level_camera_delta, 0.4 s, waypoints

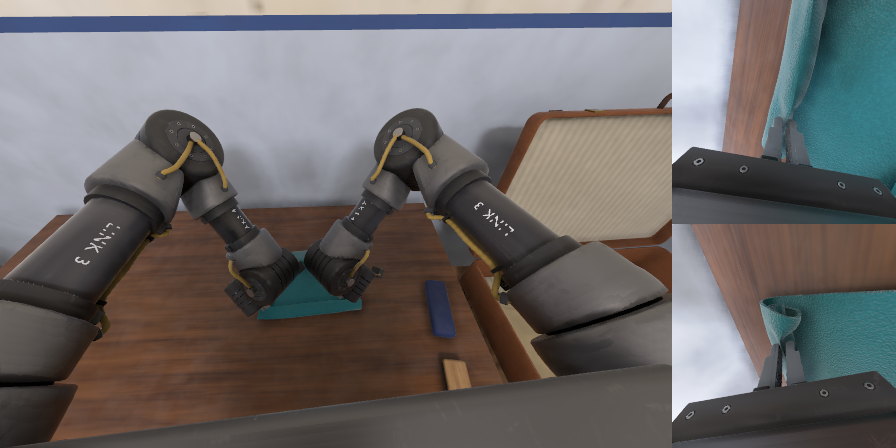R -3 565 362, -17 71 69, 8 71 -70, 7. L -166 565 340, 1 70 71, 9 71 -70, 7. Base. Head -6 49. Camera 730, 0 75 66, 100 0 0

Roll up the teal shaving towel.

R501507488497500500499 L500507489497500500498
